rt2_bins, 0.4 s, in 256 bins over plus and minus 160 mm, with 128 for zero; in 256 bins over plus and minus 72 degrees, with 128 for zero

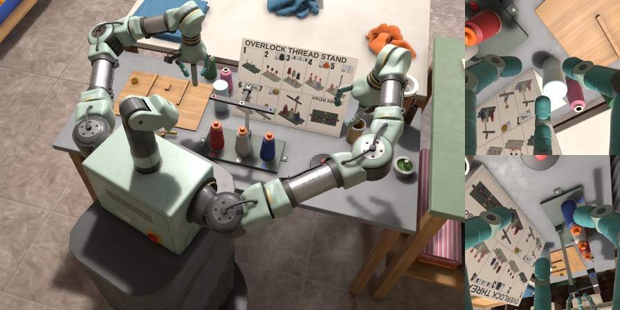R 569 -312 304, -5 29 -96, -78 59 22, 67, tips 0 -41 147, 36 21 147, -36 21 147. L 481 207 257, -2 -1 -100, -14 99 0, 46, tips 0 30 146, 27 -15 146, -27 -15 147. Base. Camera -373 -507 1321, 49 32 -81, 54 -84 -1

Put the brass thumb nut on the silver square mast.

0 128 128 128 128 128 128 134 128 128 128 128 128 128 128 128 128 135 196 93 128 127 145 173 128 128 128 128 128 128 128 128 128 128 128 128
